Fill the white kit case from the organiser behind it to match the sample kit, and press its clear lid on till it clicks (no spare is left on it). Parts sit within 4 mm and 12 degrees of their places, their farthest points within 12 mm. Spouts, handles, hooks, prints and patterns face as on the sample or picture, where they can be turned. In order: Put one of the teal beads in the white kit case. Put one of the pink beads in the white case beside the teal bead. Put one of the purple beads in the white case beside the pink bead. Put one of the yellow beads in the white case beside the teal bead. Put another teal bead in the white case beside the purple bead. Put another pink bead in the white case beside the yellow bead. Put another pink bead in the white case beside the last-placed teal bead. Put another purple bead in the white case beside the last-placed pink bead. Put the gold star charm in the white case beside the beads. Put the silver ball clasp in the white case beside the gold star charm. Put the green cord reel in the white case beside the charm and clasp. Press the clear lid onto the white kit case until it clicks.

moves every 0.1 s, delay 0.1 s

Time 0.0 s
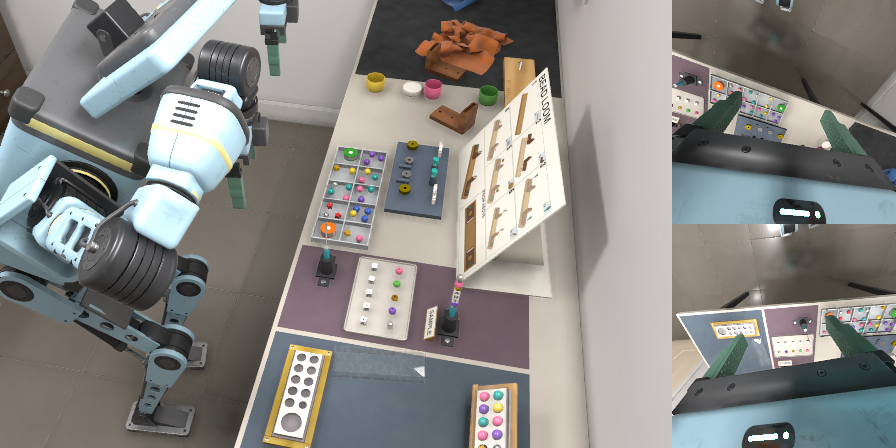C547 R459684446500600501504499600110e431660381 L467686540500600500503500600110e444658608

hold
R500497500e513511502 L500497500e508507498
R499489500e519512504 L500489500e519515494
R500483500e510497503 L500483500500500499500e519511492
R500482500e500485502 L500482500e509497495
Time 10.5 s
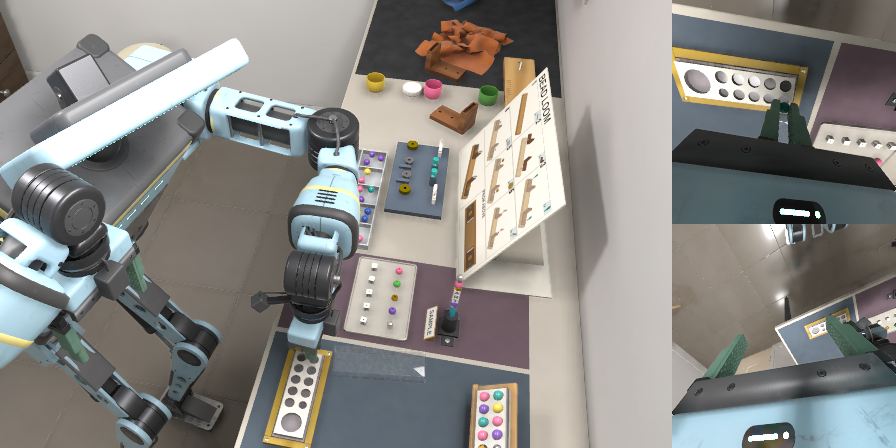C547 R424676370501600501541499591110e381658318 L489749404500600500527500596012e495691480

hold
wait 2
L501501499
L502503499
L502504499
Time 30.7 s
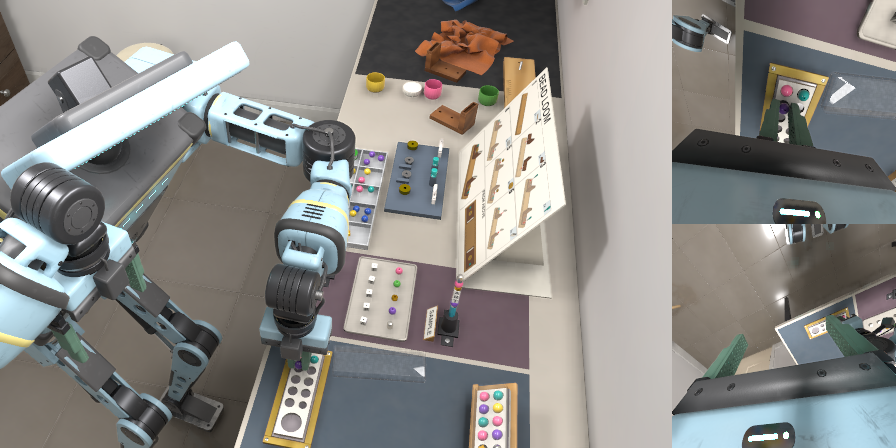C547 R424675370501600501541499591110e382659318 L482754400501600501598499482014e493695475

hold
L500500500
hold
L500500500500500500510
L500500500500500500506
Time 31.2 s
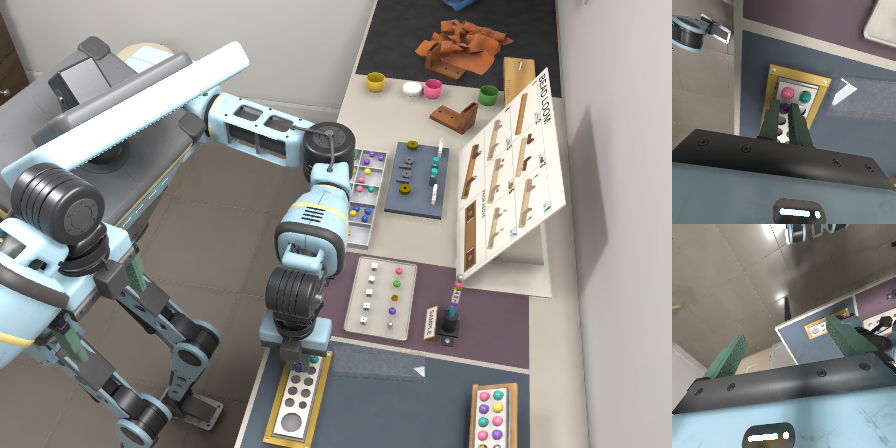C547 R424675370501600501541499591110e382659318 L482754400501600501598499482019e493696475

hold
hold
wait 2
L500493500
L501484501
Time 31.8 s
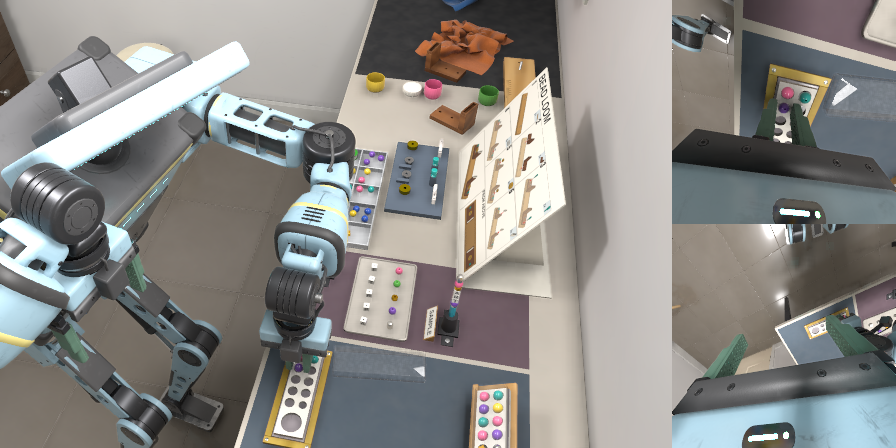C547 R424675370501600501541499591110e382659318 L482754400501600501598499482020e493695475

L503471503
L506462507
L516459518e506475518
L527462530
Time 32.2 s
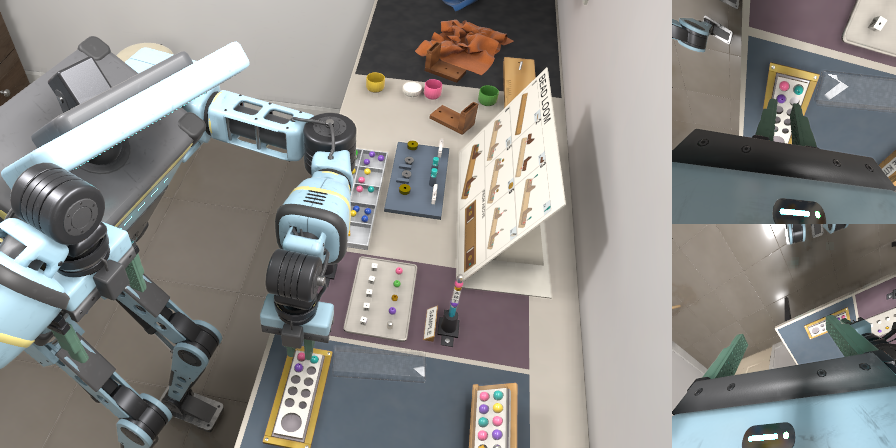C547 R424675370501600501541499591110e382659318 L484742401501600501598499482020e494690477

L535472539
L540485545
L541492548
L538496550e505498550
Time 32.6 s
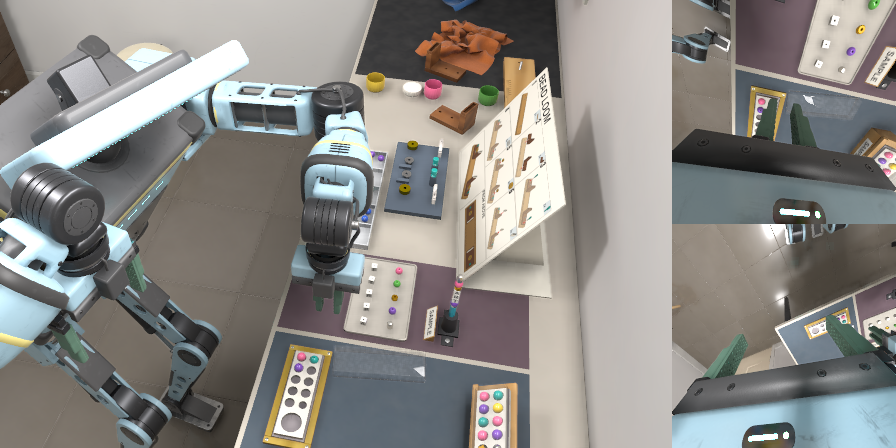C547 R424676370501600501541499591110e382658318 L500730420500600500598500482020e499684499

L533499553
L528499556
L521501559
L516500561
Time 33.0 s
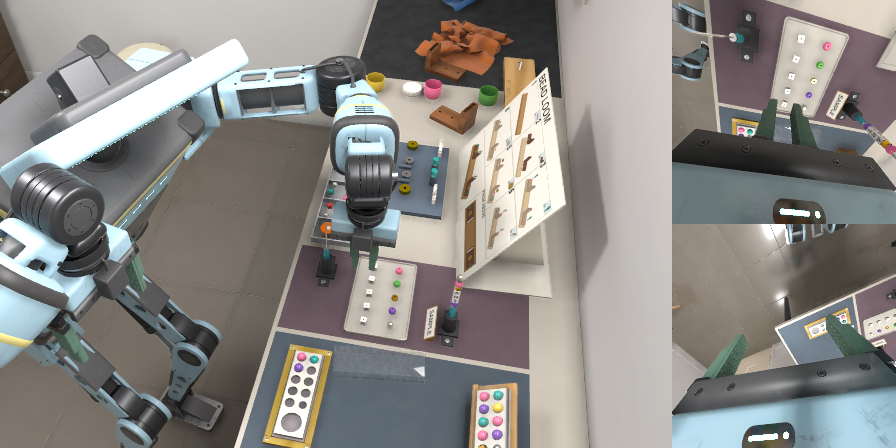C547 R424676370501600501541499591110e381658318 L513729444500600500598500482020e498685522

L512500563e486500556
L508500563
L506499563
L504500563
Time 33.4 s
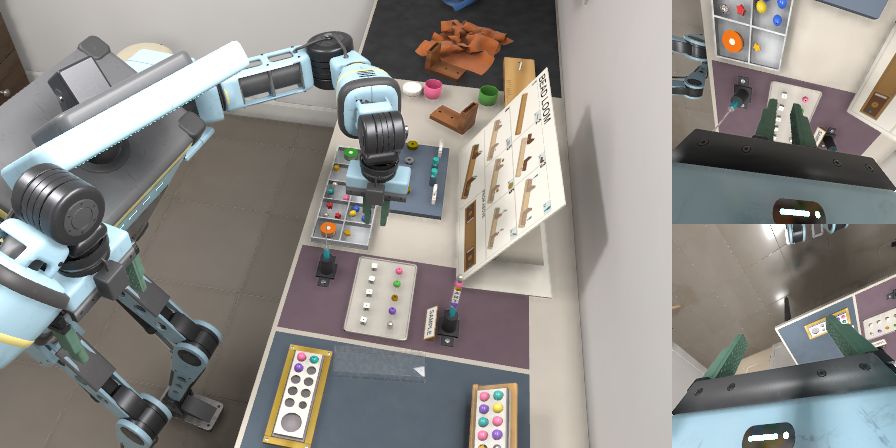C547 R424676370501600501541499591110e382659318 L517729469500600500598500482020e493686541

L502501563
L500502563
L498503563
L497507562
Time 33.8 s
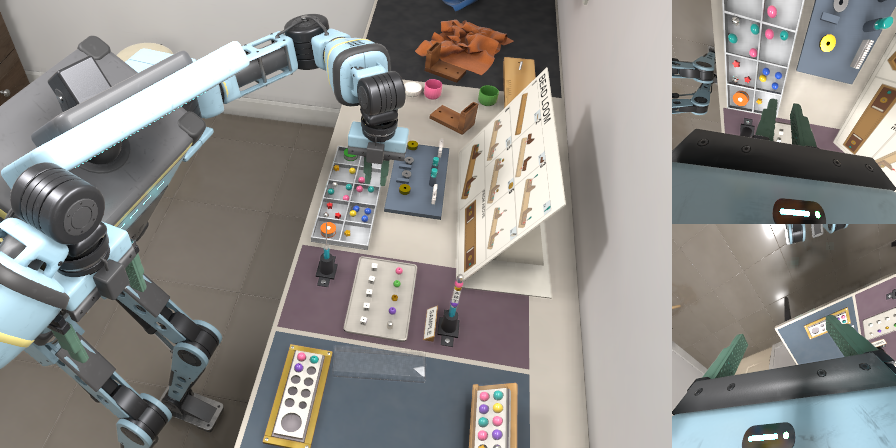C547 R424675370501600501541499591110e382659318 L518729497500600500598500482020e480688562

L498516558
L498526553
L498535538
L499539522
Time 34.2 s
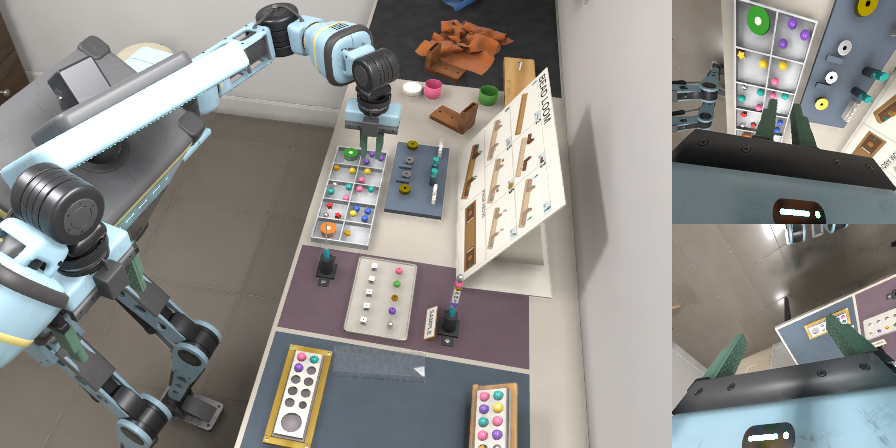C547 R424675370501600501541499591110e382659318 L516736522500600500598500482020e463691577

L500533510
L501523504
L500512500500499500500
hold
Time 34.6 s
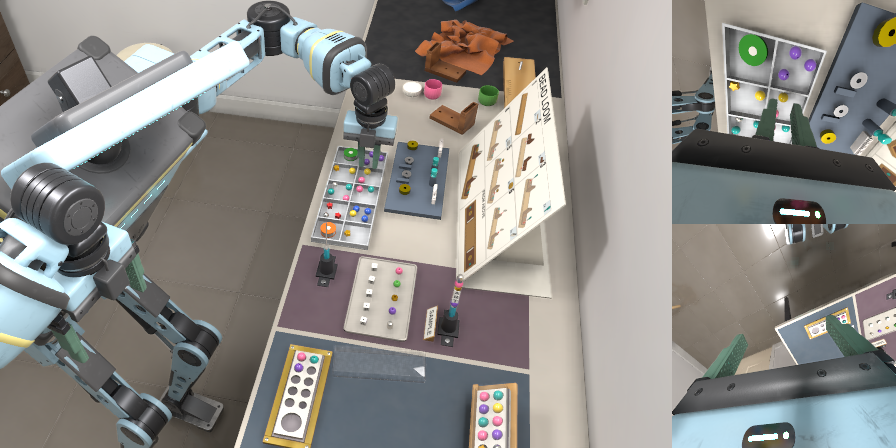C547 R424675370501600501541499591110e382659318 L515750529500600500598500481020e458692580

hold
hold
L500503500
L499506500
L499509500
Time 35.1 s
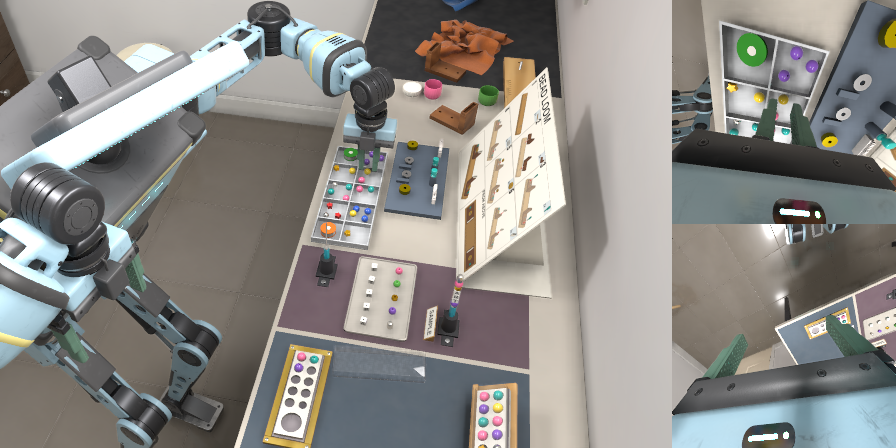C547 R424675370501600501541499591110e382658318 L515752529500600500598500482020e458692580

L500511500
L500508500
hold
hold
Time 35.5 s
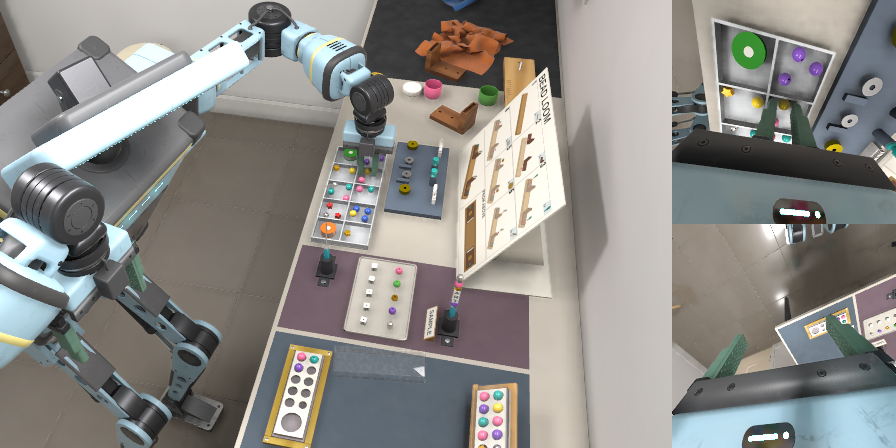C547 R424675370501600501541499591110e382658318 L515756529499600501598501482020e458693580

L500500500500500500490
hold
hold
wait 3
L500490500
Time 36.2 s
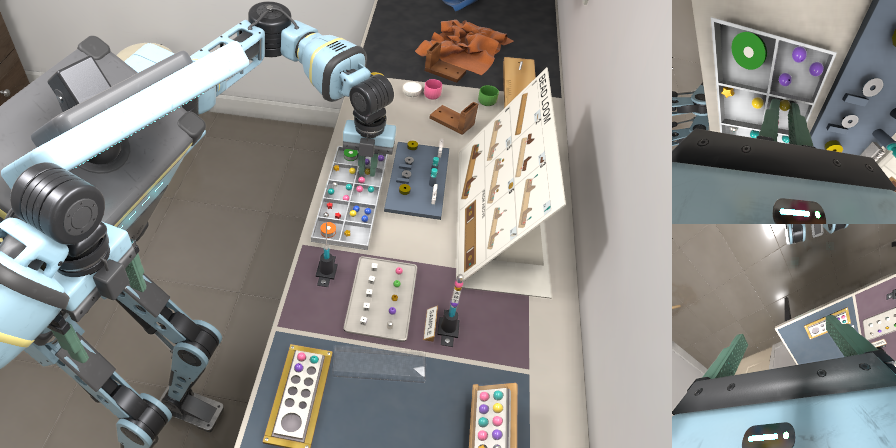C547 R424675370501600501541499591110e382659318 L515756529499600501598501482014e458693580

L500480500
L500470498
L499462492500499500500
L498458478500496500500
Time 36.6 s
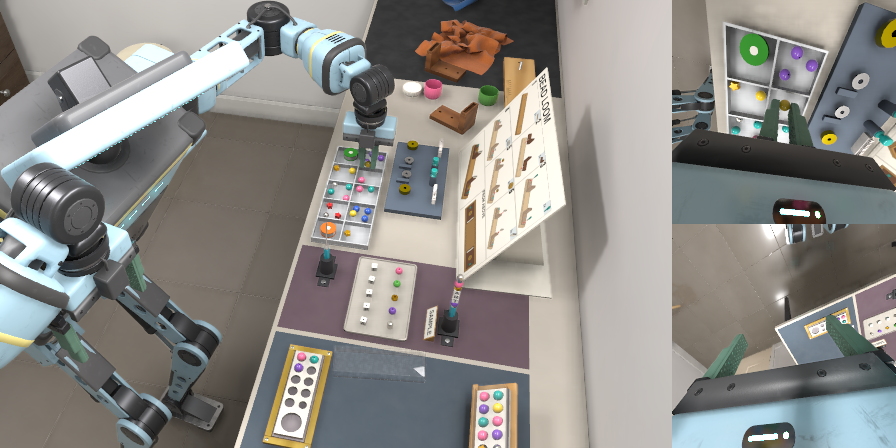C547 R424675370501600501541499591110e382659318 L515748529500600500598500482014e458692580

Re500500500 L498460463501493500500e525493483
L497471450500491500500e533491475
L497483442500489500500e537492469
L497493439500489500500e538494464
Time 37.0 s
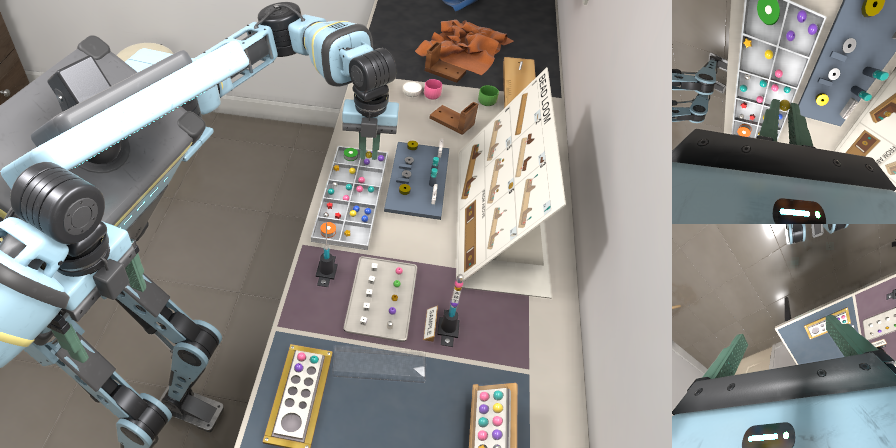C547 R424675370501600501541499591110e382658318 L514730510500600501600500494014e472689569

L497496438499489500500
L496498438499489500500
L496500438499489500500
L496501438500489500500
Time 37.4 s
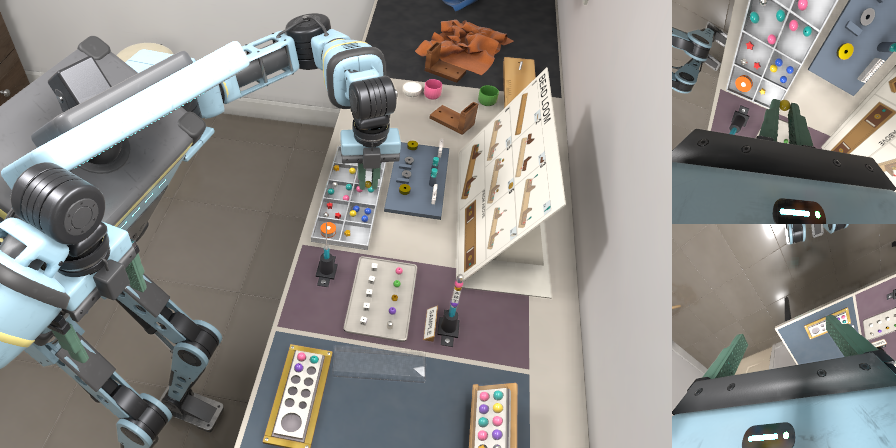C547 R424675370501600501541499591110e382659318 L513729483500600501599500511014e488687550

L496500439500489500500e524493448
L495500438499489500500e519491448
L493500438499489500500
L490501439500489500500
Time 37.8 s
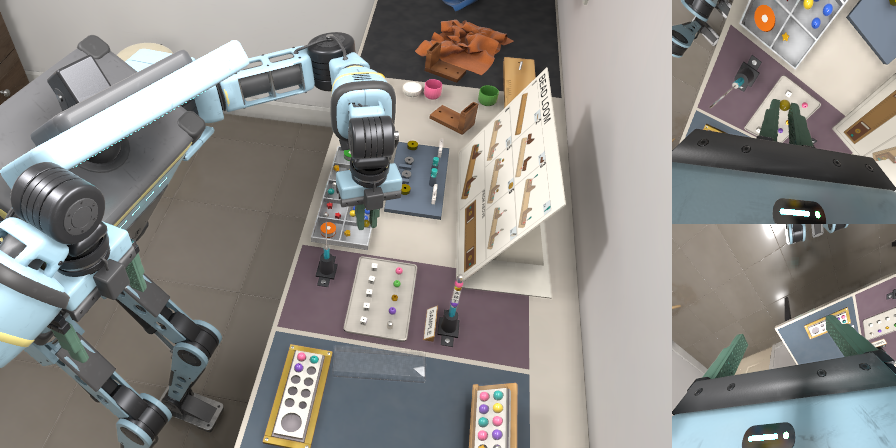C547 R424675370501600501541499591110e381658318 L512729455500600501596500527014e497684526

L487501440499489500500
L481501441499489500500
L477501443500489499500e498495446
L473503445500489499500e495495447
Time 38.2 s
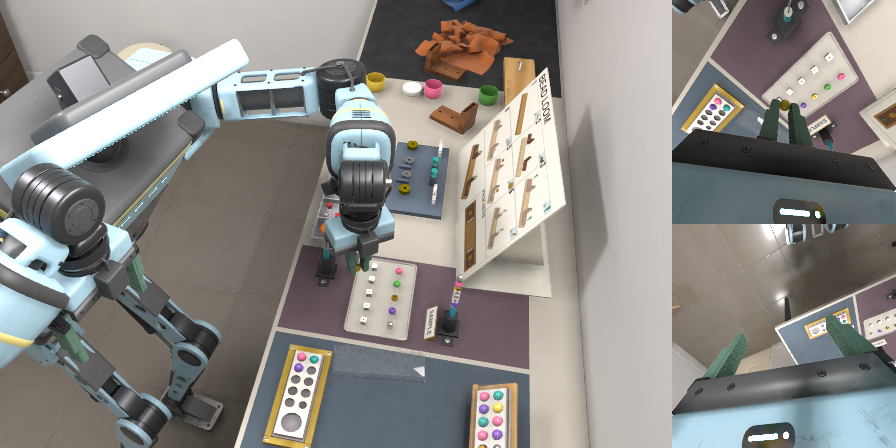C547 R424675370501600501541499591110e381658318 L505729429500600501590500543014e499683501

L470507446499489500500e492501450
L470516450500492500500e489508452
L473521454499496500500e487509457
L480534467499498500500e490516469
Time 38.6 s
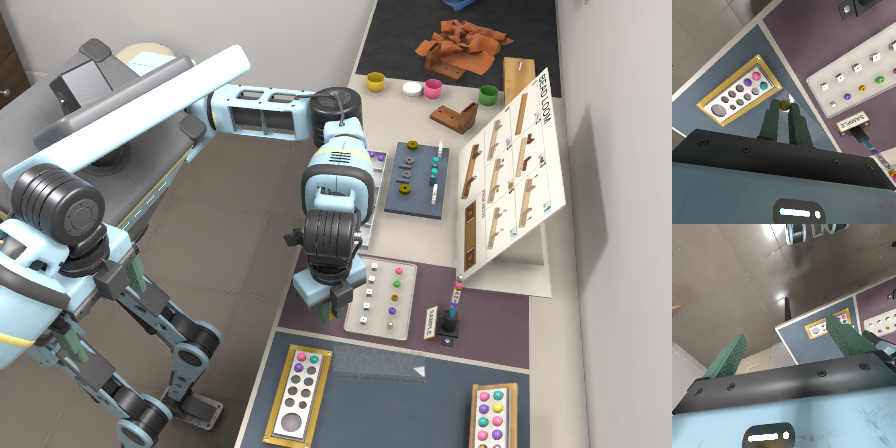C547 R424675370501600500541499591110e382658318 L493734405501600501583499555014e495685479

L488540480e493520480
L495533491
L498522497
L499513500
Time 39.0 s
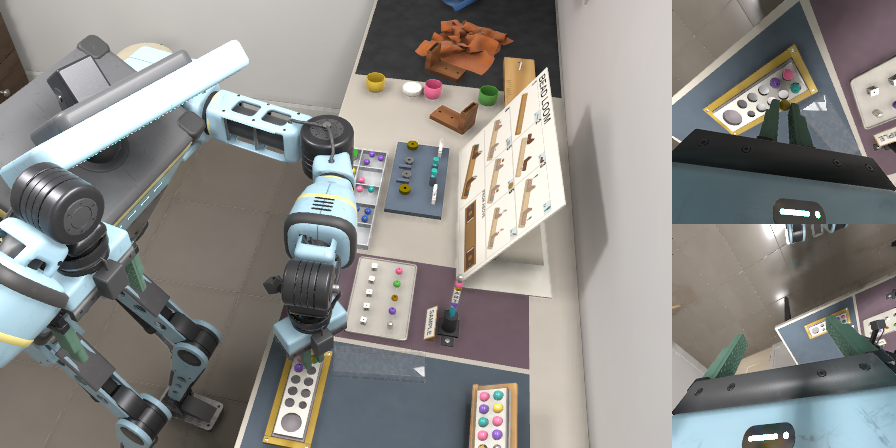C547 R424675370501600501541499591110e382658318 L489748397501600501583499556014e493692474

L500503500500500500500
hold
hold
L501502500
L501505500
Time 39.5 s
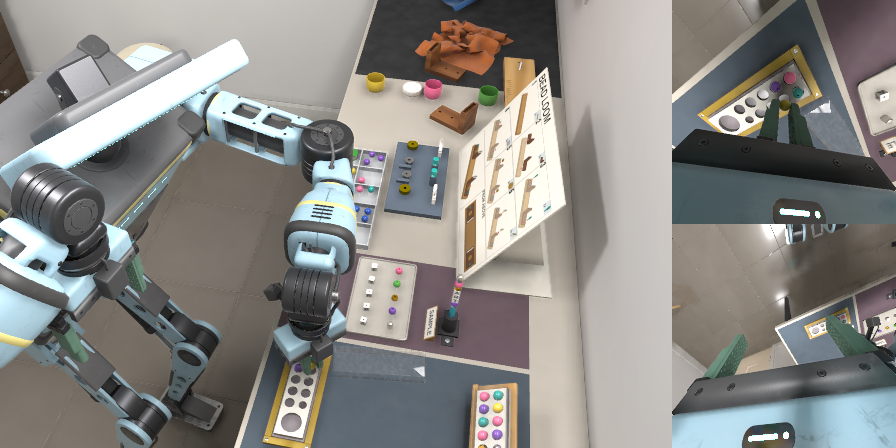C547 R424675370501600501541499591110e381658318 L488750397501600501583499556014e493693474

L500509500
L500510500
L500507500
hold
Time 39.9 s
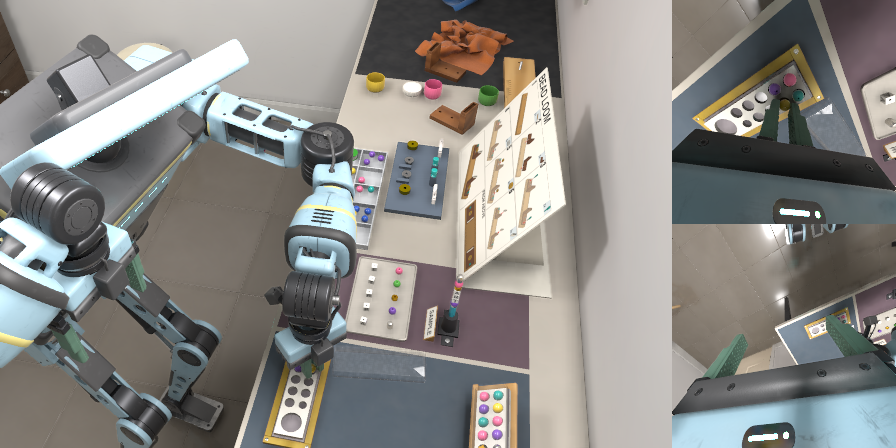C547 R424675370501600501541499591110e381658318 L489754397501600501583499556014e493695474

hold
hold
L500500500500500500510
L500500500500500500506
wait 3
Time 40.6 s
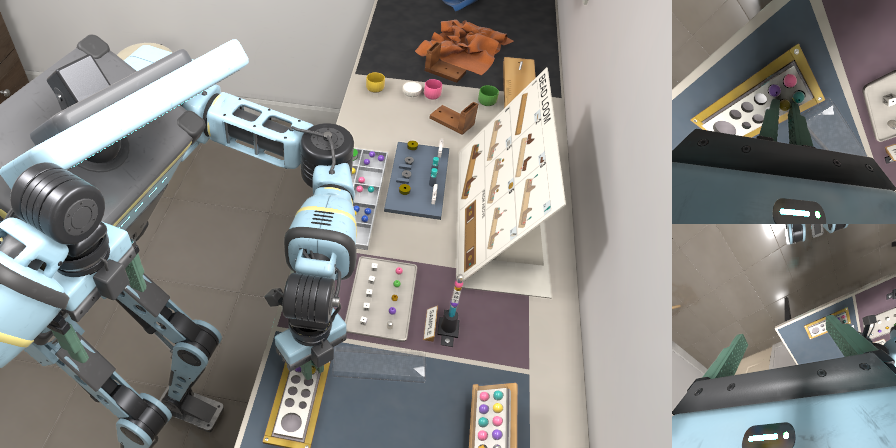C547 R424675370501600501541499591110e381658318 L489754397501600501583499556015e493695474

hold
hold
hold
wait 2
L500493500
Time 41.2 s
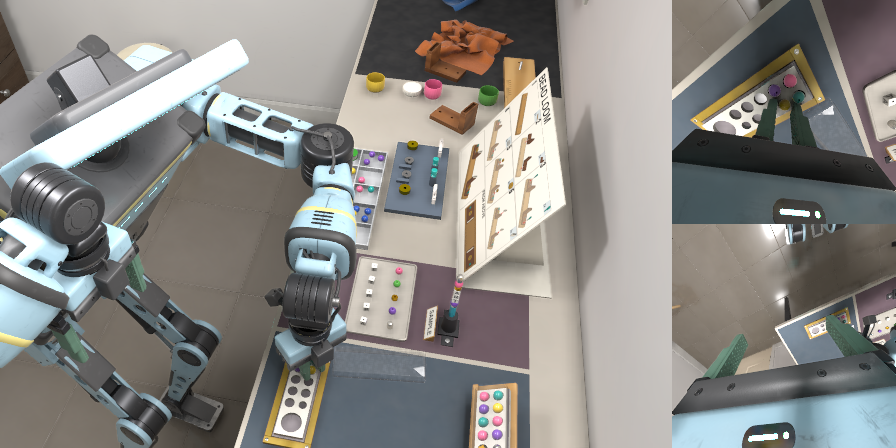C547 R424675370501600501541499591110e381658318 L489754397501600501583499556020e493695474

L500484500
L502471502
L504462508500500500480e503477506
L513459520
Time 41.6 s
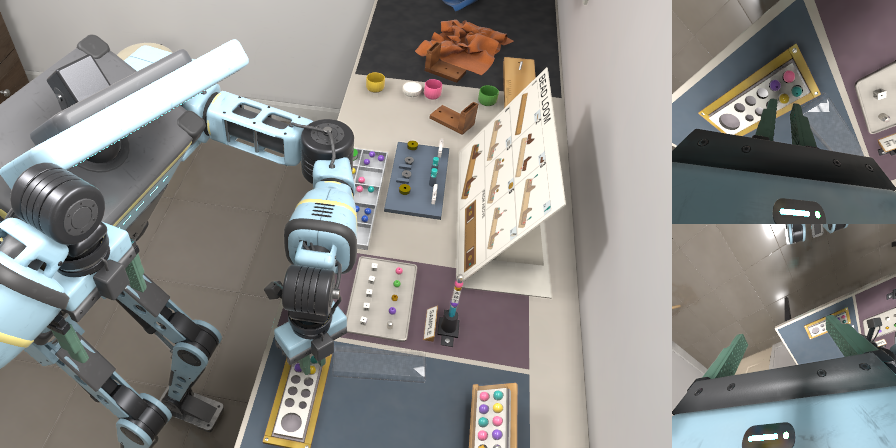C547 R424675370501600501541499591110e381658318 L489745398501600501583499556020e493689475

L522461533
L528472544
L532484550
L532493553e509496552
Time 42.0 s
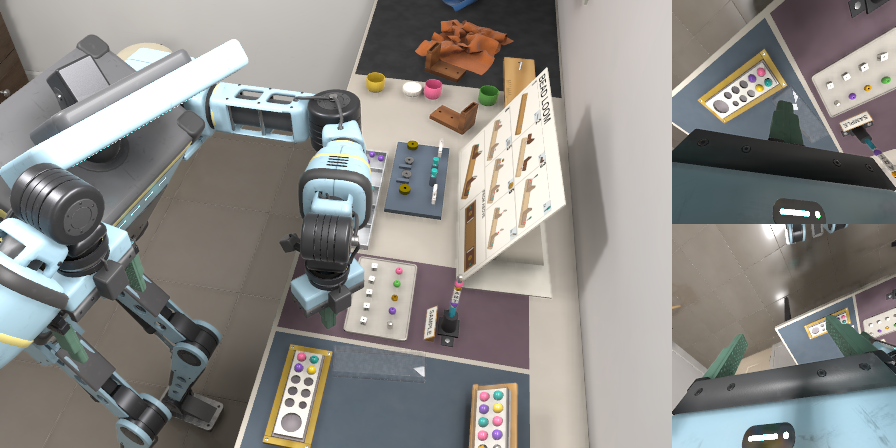C547 R424675370501600501541499591110e381658318 L499731414501600500582499557000e498684493

L529496555
L523498557
L518499559
L512500561e494503556
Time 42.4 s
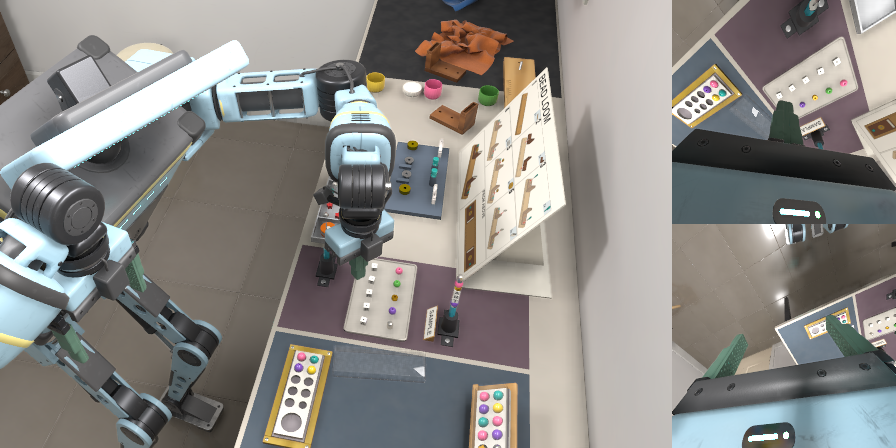C547 R424675370501600501541499591110e382658318 L509729435501600500583499556000e499683511

L507501562e489502557
L501500562e484501557
L497499562
L491501562
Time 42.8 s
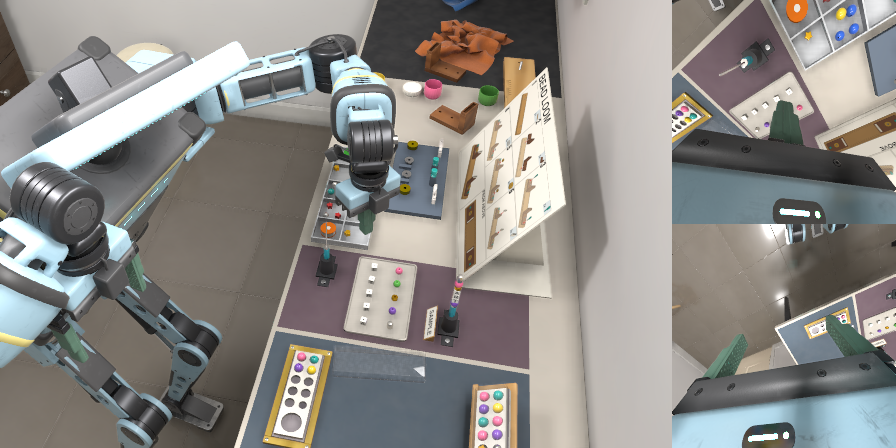C547 R424675370501600501541499591110e382658318 L512729466500600500583500556000e492685543

L485502560
L479503558
L475506556
L474513554501499501500
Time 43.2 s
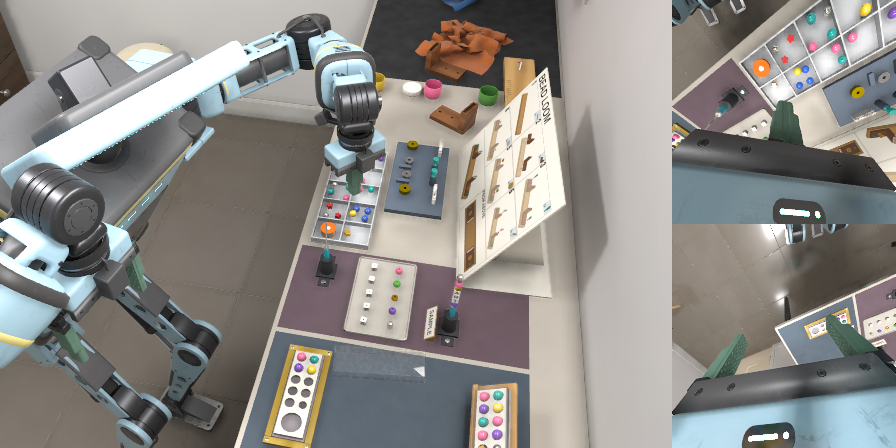C547 R424675370501600501541499591110e382659318 L504730492500600500583500556000e475688567

L475521549
L481530537
L489536523
L495532511
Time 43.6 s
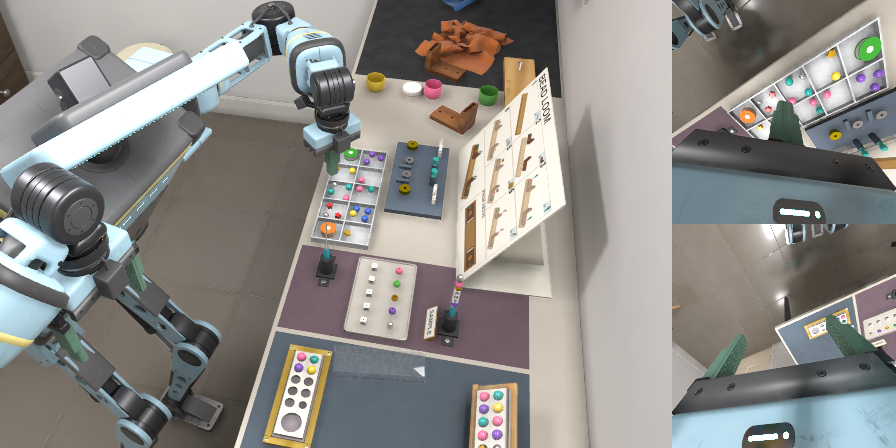C547 R424675370501600501541499591110e382659318 L494741511500600500582500557000e458691580

L498522504
L499511501
L500503500
hold
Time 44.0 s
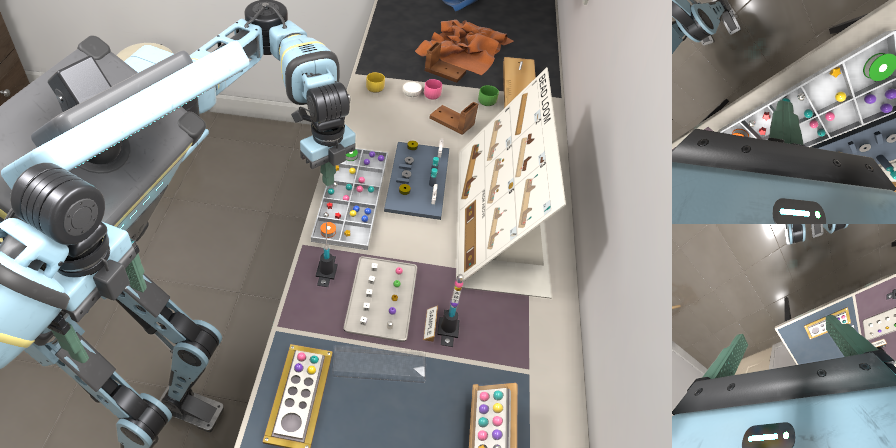C547 R424675370501600501541499591110e382658318 L493749513499600501582500557000e457692581

hold
L500506499
L500511499
L500511499
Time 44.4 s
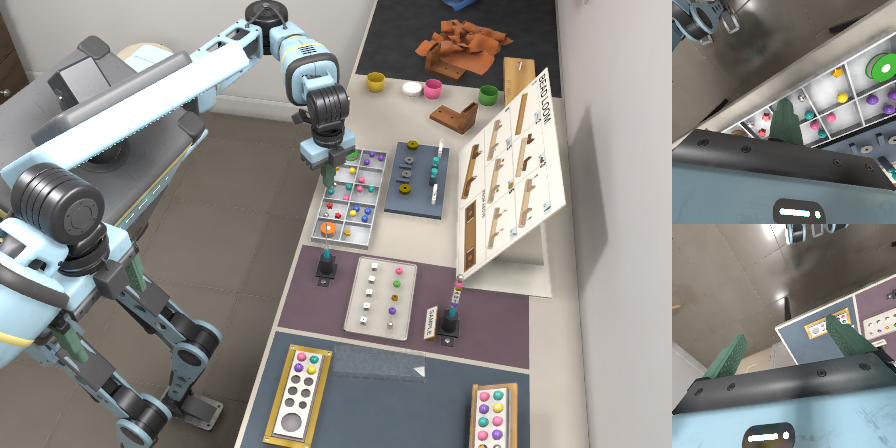C547 R424675370501600501541499591110e382658318 L493751513499600501582500557000e457692581

L501508499
L503504500
L506501500
L508501500
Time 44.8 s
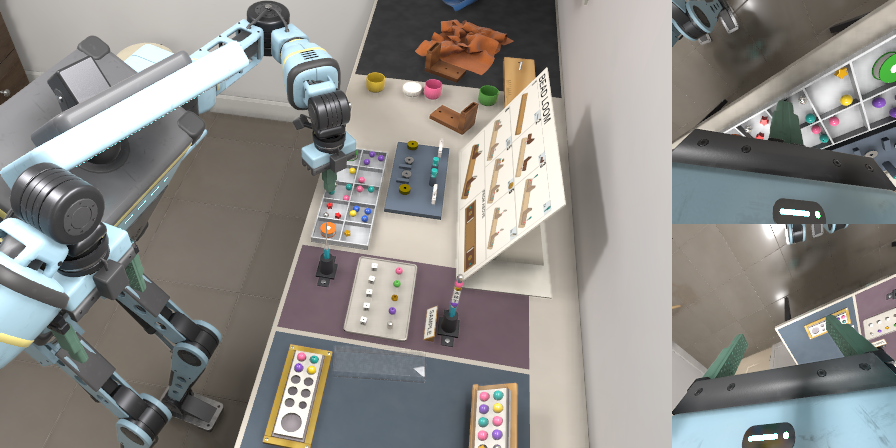C547 R424675370501600501541499591110e382658318 L494753513500600501582500557000e457692580

L509501500
L509501500
L509501500
L507501500
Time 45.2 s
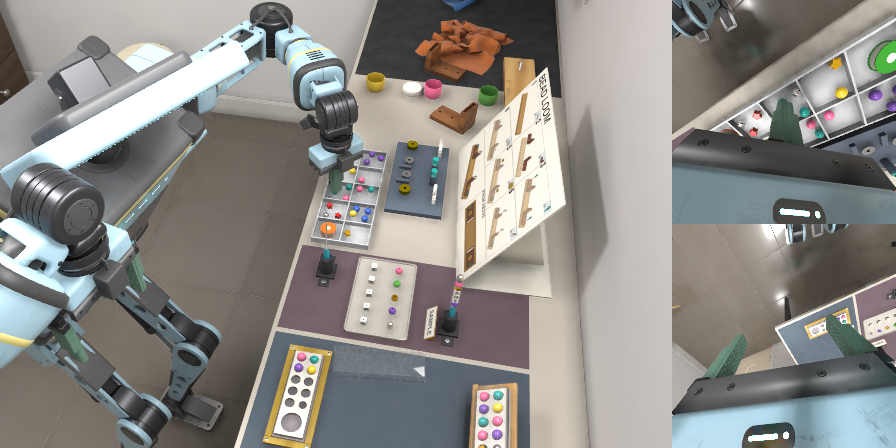C547 R424675370501600501541499591110e382658318 L498753513499600501582500557000e460693579

L505501500
L502498500
L500496500
L498495500
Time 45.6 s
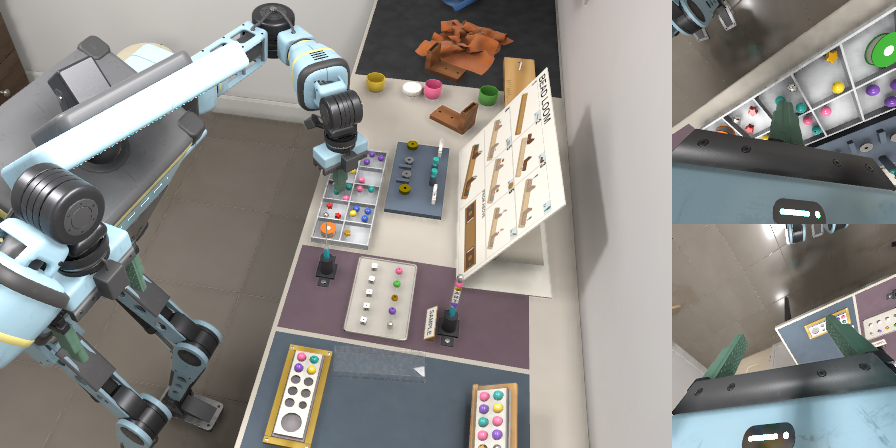C547 R424675370501600501541499591110e382659318 L499753513499600501582500557000e460693579

L496497501500500500520
L496499501
L497500500
hold
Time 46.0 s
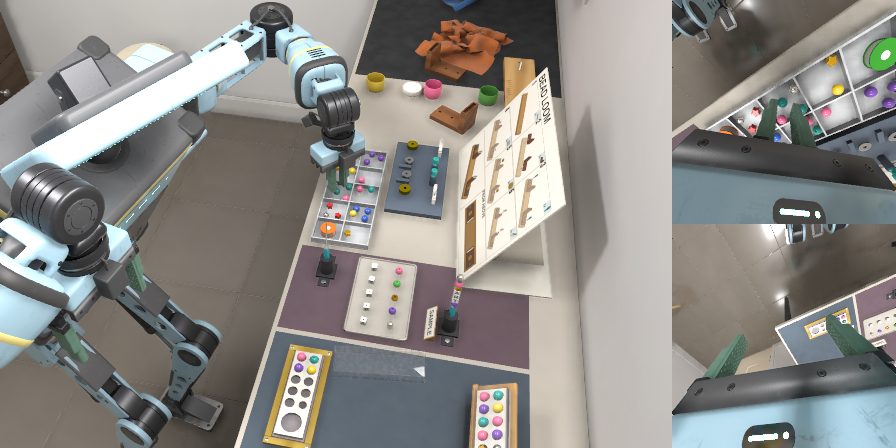C547 R424675370501600501541499591110e382658318 L498752513499600501582500557020e459693579

hold
hold
L500502499
L501504499
L501508499
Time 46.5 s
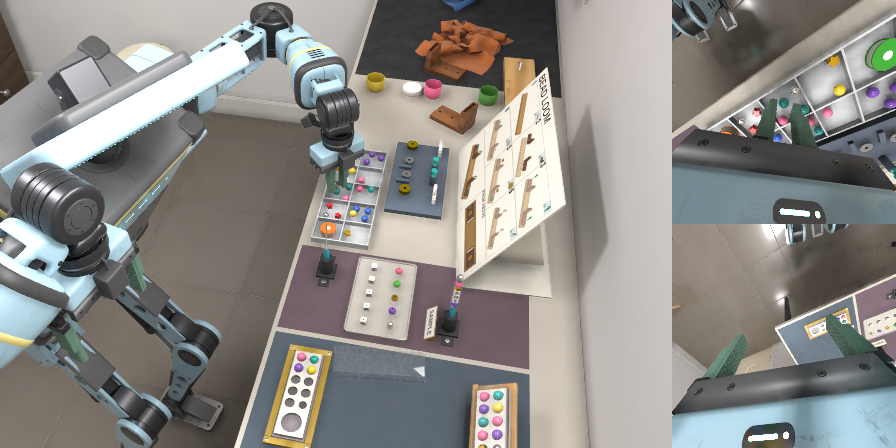C547 R424675370501600501541499591110e382658318 L498753513499600501582500557020e460693579

L500510500
L499507500
L500503500
hold
